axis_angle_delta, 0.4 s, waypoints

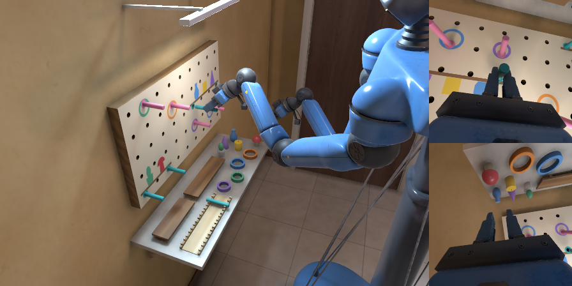R 513 -401 178, 76 0 -65, 0 100 0, 27. L 688 -138 336, 74 -1 -67, 1 100 0, 14. Base. Camera 143 951 949, 36 -76 -54, -91 -41 -5

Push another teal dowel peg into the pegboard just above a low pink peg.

right position: 0.0 0.1 0.1
left position: 0.3 0.0 0.1; rotation: 0.80 0.12 0.58 0.2; gripper: 0.0
base: 0.0 0.0 0.0
